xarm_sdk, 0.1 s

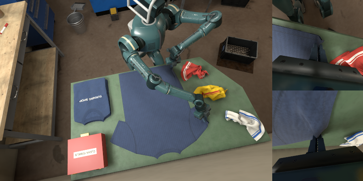R 750 -127 823, 61 0 -79, 0 100 0, 4. L 285 23 816, 0 1 -100, 50 86 1, 5. Base. Camera 625 -554 1843, -34 19 -92, 65 76 -8
right.set_servo_cartesian([750.0, -126.5, 822.7, -179.7, 37.5, -179.7])
right.set_gripper_position(32)
left.set_servo_cartesian([284.7, 22.6, 815.7, 179.4, -0.3, 149.7])
left.set_gripper_position(35)
base.move(0.0, 0.0, 0.0)

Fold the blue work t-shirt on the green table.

right.set_servo_cartesian([740.4, -143.0, 847.8, -179.7, 36.8, -182.7])
right.set_gripper_position(47)
left.set_servo_cartesian([280.9, 16.6, 824.7, 179.3, -1.2, 149.7])
left.set_gripper_position(48)
base.move(-0.1, -0.1, 0.0)
